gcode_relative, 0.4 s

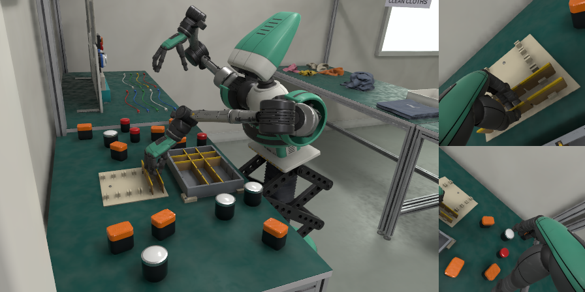R 424 -197 337, 0 0 -100, 100 0 0, 96, tips 15 -12 123, 21 106 124, 4 106 125, -13 107 122, -28 104 102. L 571 62 40, 0 1 -100, -100 9 1, 1, tips 15 -38 125, 24 -54 126, 7 -54 126, -10 -40 66, -21 -39 59. Camera 864 1050 590, -43 -81 -40, -89 45 5

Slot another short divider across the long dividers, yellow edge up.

T2 G91 G1 X0.3 Y0.1 Z2.9 A0.0 B0.0 C0.0 S0.0
T2 M100 (thumb) 0.9 -9.6 -4.2
T2 M100 (index) -1.5 2.5 -1.4
T2 M100 (middle) -0.9 2.2 -2.2
T2 M100 (ring) 0.1 0.1 -2.6
T2 M100 (little) 0.7 0.0 -3.0
